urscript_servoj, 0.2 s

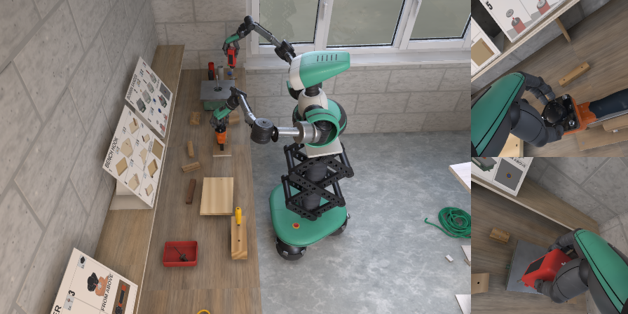R joints 132 76 -78 101 80 -103 37, 459 -412 1214, 0 -1 -100, 95 -31 1, 35, tips 19 21 124, 21 72 126, 5 71 125, -12 67 121, -28 68 109. L joints 112 17 -95 97 65 -85 90, 538 -41 989, 1 -2 -100, -99 -14 -1, 44, tips 15 -17 124, 24 -77 125, 6 -76 125, -10 -40 64, -22 -40 57. Torso joints 214. Base. Camera 472 1571 2256, -1 -73 -69, -100 3 -3
servoj([2.3006, 1.3333, -1.3608, 1.7558, 1.4047, -1.7998, 0.6376]) # right
rq_move(161) # right
set_thumb([0.019, 0.021, 0.124]) # right
set_index([0.021, 0.072, 0.126]) # right
set_middle([0.005, 0.071, 0.125]) # right
set_ring([-0.012, 0.067, 0.121]) # right
set_little([-0.028, 0.068, 0.109]) # right
servoj([1.9613, 0.2984, -1.6633, 1.6859, 1.1297, -1.4838, 1.5692]) # left
rq_move(138) # left
set_thumb([0.015, -0.017, 0.124]) # left
set_index([0.024, -0.077, 0.125]) # left
set_middle([0.006, -0.076, 0.125]) # left
set_ring([-0.010, -0.040, 0.064]) # left
set_little([-0.022, -0.040, 0.057]) # left
set_torso([0.214])
set_base([0.000, 0.000, 0.0000])

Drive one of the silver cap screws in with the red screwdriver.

servoj([2.2992, 1.3341, -1.3616, 1.7579, 1.4045, -1.7993, 0.6387]) # right
rq_move(200) # right
set_thumb([0.020, 0.062, 0.108]) # right
set_index([0.020, 0.048, 0.118]) # right
set_middle([0.004, 0.058, 0.120]) # right
set_ring([-0.012, 0.062, 0.119]) # right
servoj([1.9929, 0.2987, -1.6434, 1.6770, 1.1658, -1.5025, 1.5481]) # left
rq_move(137) # left
set_middle([0.007, -0.076, 0.125]) # left
set_ring([-0.010, -0.040, 0.066]) # left
set_little([-0.021, -0.040, 0.057]) # left
set_torso([0.216])
set_base([0.000, 0.000, -0.0003])
